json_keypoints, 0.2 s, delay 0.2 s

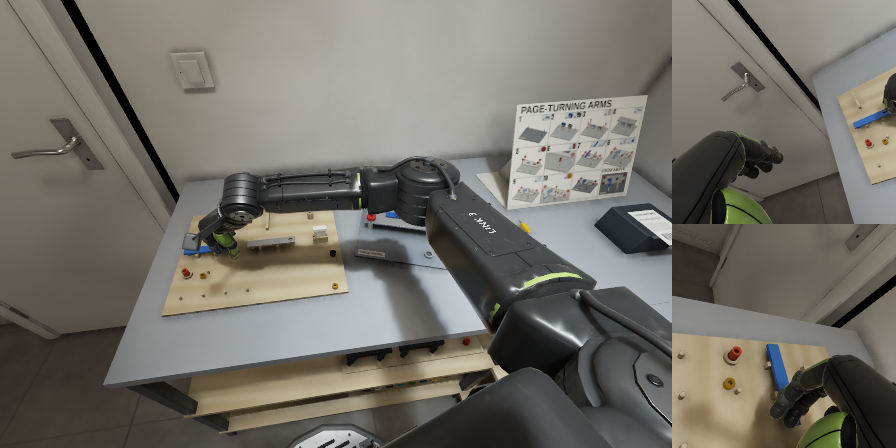R 549 45 89, 0 0 -100, 81 59 0, 25, tips 15 27 125, 23 67 125, 6 67 126, -10 40 66, -22 39 59. L 375 269 377, 0 0 -100, -100 0 0, 96, tips 15 12 123, 21 -106 124, 4 -106 125, -13 -107 122, -28 -104 102. Base. Head -23 46. Camera 94 -37 574, 64 -27 -72, -39 -92 0
{"right": {"points": [548.7, 44.3, 208.7, 530.5, 31.4, 88.6, 567.2, 57.9, 88.7], "thumb": [15.0, 26.5, 124.6], "index": [23.5, 66.8, 125.1], "middle": [6.3, 66.9, 125.6], "ring": [-9.7, 40.2, 65.8], "little": [-21.5, 39.0, 59.3]}, "left": {"points": [375.4, 268.2, 497.1, 317.5, 268.4, 377.0, 433.5, 268.7, 377.1], "thumb": [15.0, 12.0, 123.1], "index": [21.1, -105.6, 124.2], "middle": [4.0, -106.2, 125.3], "ring": [-12.6, -106.9, 121.5], "little": [-28.1, -104.4, 102.2]}, "base": [0.0, 0.0, 0.000], "head": [-0.401, 0.798]}

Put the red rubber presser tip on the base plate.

{"right": {"points": [551.7, 50.7, 206.7, 533.0, 37.0, 86.8, 569.8, 63.5, 86.6], "thumb": [15.1, 26.8, 124.1], "index": [23.4, 66.6, 125.2], "middle": [6.3, 66.4, 125.8], "ring": [-9.8, 40.2, 65.9], "little": [-21.1, 39.0, 58.6]}, "left": {"points": [379.4, 276.3, 494.2, 321.1, 275.7, 374.3, 437.1, 275.9, 374.0]}, "base": [23.8, 72.4, -0.007]}
